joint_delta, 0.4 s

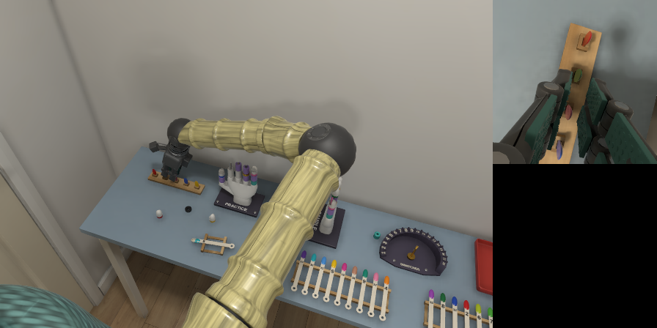R joints 102 31 60 97 -82 -45 -12, 803 -23 839, 16 31 -94, 96 -29 7, 18. Torso joints 631. Base. Camera -42 -338 1824, 67 5 -74, 8 -100 0

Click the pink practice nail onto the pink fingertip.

R499499498499499503500488 B500500500
